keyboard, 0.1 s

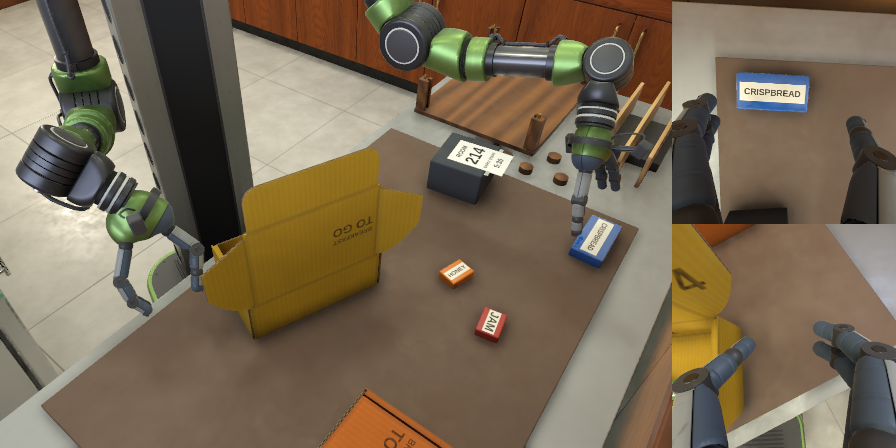R -241 601 495, 31 80 -51, -87 3 -48, 59, tips 0 -39 145, 12 37 147, -12 37 147. L 453 620 710, 26 95 -18, -64 3 -77, 126, tips 0 75 145, 12 -74 147, -12 -74 146. Base. Camera 733, 0 68 73, 100 0 0

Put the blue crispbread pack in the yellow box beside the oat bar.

L> d2 f16
